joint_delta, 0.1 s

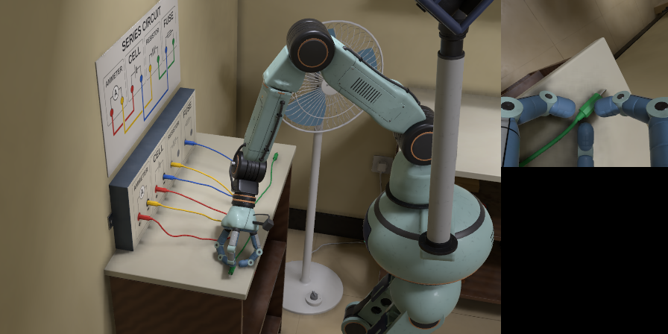R joints -16 39 118 -97 -34 88, 389 275 9, 0 61 -79, 87 39 30, 23, tips 0 -19 132, 17 10 133, -17 11 132. Torso joints 296. Base. Camera 86 1525 1122, 18 -82 -54, -97 -22 2

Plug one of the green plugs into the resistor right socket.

R502503501512497484501t500500501i499499500m499499500 B500500500
